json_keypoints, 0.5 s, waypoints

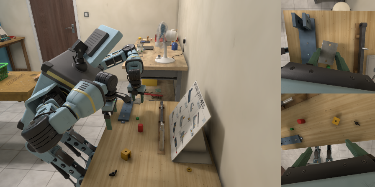R 364 -268 212, 0 19 -98, 0 -98 -19, 110. L 442 154 94, 6 26 -96, 97 -25 0, 48. Base. Camera 581 -1077 732, -9 90 -43, 100 9 -1
{"right": {"points": [364.1, -290.9, 329.6, 364.2, -204.0, 224.3, 364.0, -331.6, 199.4]}, "left": {"points": [434.1, 123.3, 209.9, 474.5, 145.8, 94.1, 409.1, 162.4, 94.2]}, "base": [0.0, 0.0, 0.000]}

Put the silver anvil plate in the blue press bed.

{"right": {"points": [364.3, -290.1, 329.7, 364.4, -203.3, 224.4, 364.2, -330.9, 199.5]}, "left": {"points": [380.8, 126.2, 195.4, 412.7, 156.5, 80.1, 355.2, 161.1, 79.8]}}
